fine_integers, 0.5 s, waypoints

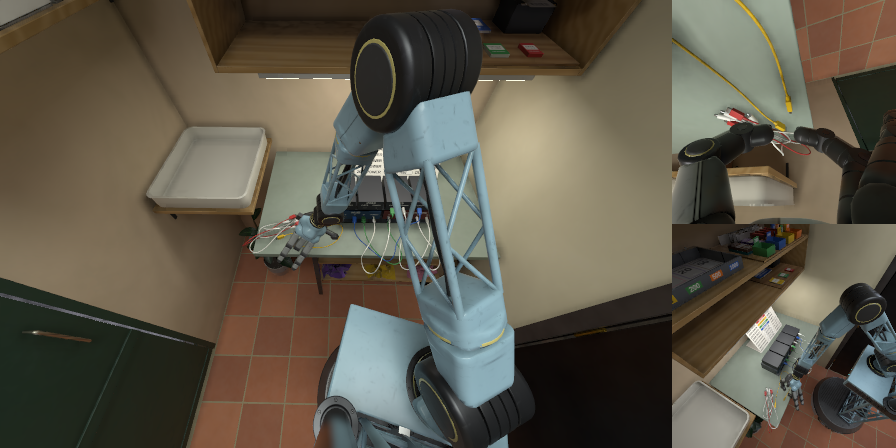R 428 492 84, 3 47 -88, -100 7 1, 24, tips 0 -25 158, 30 125 157, 0 22 160, -30 124 157. Base. Camera 9 222 899, 53 16 -83, 28 -96 0
42754,49162,8392,-18730,20134,4738,2385,0,-2474,15793,3034,12459,15690,0,2241,16008,-3034,12449,15710,0,0,0

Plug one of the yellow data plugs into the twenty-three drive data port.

42255,50220,7231,-20923,17876,7006,2384,0,-2464,15798,3034,12430,15732,0,2220,16001,-3034,12473,15688,-6,1,-1
